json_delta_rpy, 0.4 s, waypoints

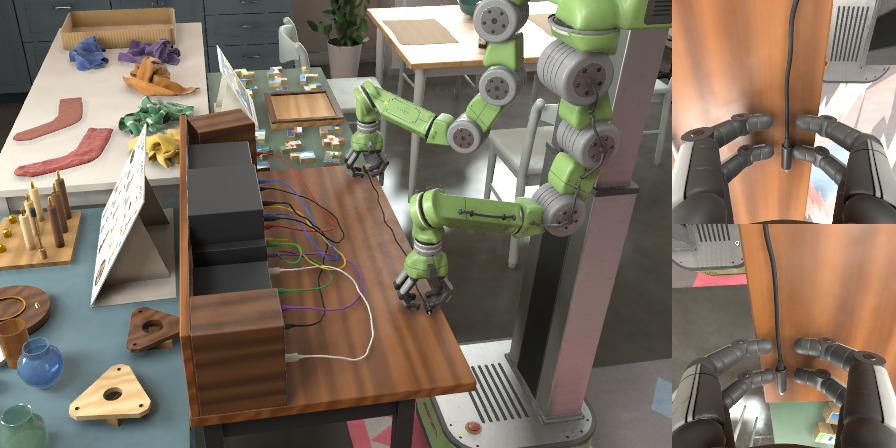R 355 -416 -1, -1 0 -100, 100 -2 -1, 20, tips 19 -18 130, 18 18 130, -18 18 130, -18 -19 130. L 360 218 -1, -1 0 -100, -100 1 1, 21, tips 18 18 130, 18 -19 130, -18 -18 131, -18 18 131. Base. Camera 795 1472 1022, -15 -84 -53, -98 18 1

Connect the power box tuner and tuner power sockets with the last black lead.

{"right": {"position": {"x": -0.9, "y": -0.3, "z": -3.9}, "rotation": {"roll": 0.0, "pitch": -0.1, "yaw": 0.0}, "thumb": {"thumb_x": 0.0, "thumb_y": 0.1, "thumb_z": 0.0}, "index": {"index_x": 0.0, "index_y": -0.1, "index_z": 0.1}, "middle": {"middle_x": 0.0, "middle_y": 0.4, "middle_z": -0.3}, "ring": {"ring_x": 0.0, "ring_y": 0.2, "ring_z": 0.2}}, "left": {"position": {"x": 0.0, "y": 0.4, "z": -3.2}, "rotation": {"roll": 0.0, "pitch": -0.2, "yaw": 0.5}, "thumb": {"thumb_x": -0.2, "thumb_y": 0.0, "thumb_z": -0.2}, "index": {"index_x": 0.0, "index_y": -0.2, "index_z": 0.1}, "middle": {"middle_x": 0.0, "middle_y": 0.1, "middle_z": 0.1}, "ring": {"ring_x": 0.0, "ring_y": 0.7, "ring_z": 0.4}}, "base": {"forward": 0.2, "left": -0.1, "turn_left": 0.0}}
